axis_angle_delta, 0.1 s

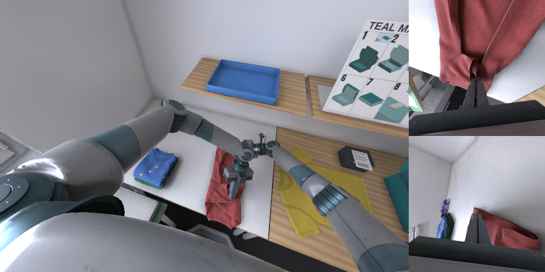R 646 37 812, 5 85 -52, 8 -52 -85, 1. L 373 -40 823, -50 -2 -86, 45 -86 -24, 2. Base. Head 18 52. Camera 128 23 1594, 58 19 -79, 31 -95 0

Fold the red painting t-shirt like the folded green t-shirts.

right position: 0.4 -1.2 -0.1; rotation: 1.00 -0.09 0.01 1.2; gripper: 0.1
left position: -0.3 -0.5 -0.3; rotation: 0.91 -0.08 -0.40 1.2; gripper: 0.0
base: 0.0 0.0 0.0
